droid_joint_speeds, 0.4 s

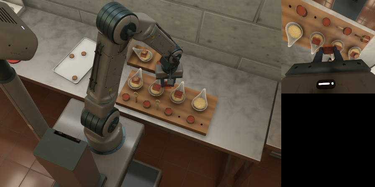R joints 10 16 -17 133 9 32 -61, 382 -149 140, 1 0 -100, -45 89 0, 34. Torso joints 555. Base. Camera -364 -349 1279, 49 22 -85, 39 -92 -1

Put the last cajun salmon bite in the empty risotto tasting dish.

[0.45, 0.37, -0.16, -0.49, 0.24, 0.17, 0.05, 0.70, 0.000, 0.000, 0.000, 0.000]
